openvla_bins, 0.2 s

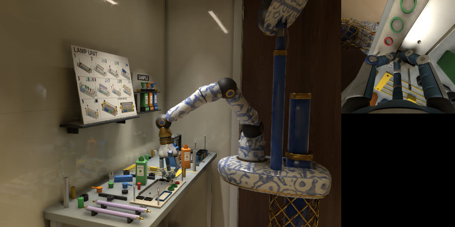R -1 289 1248, 13 99 -1, -93 12 35, 6, tips 0 -11 146, 10 4 144, -11 3 145. Base. Camera 430, 0 -100 -8

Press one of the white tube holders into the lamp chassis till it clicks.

128 127 128 128 128 128 2 128 116 134 143 135 137 112 135 138 128 128 128
